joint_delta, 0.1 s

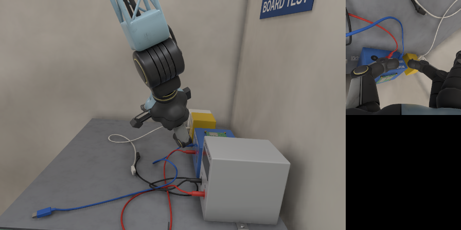R joints 30 60 9 95 -106 -30 -1, 825 -162 109, 48 42 -77, -7 89 44, 18, tips 0 -22 158, 30 124 157, 0 20 160, -30 124 157. Torso joints 682. Camera 413 -744 378, 55 79 -29, 83 -55 7

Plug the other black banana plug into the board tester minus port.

R479491486509458497466501t500500500i500500500m500500500r500500500
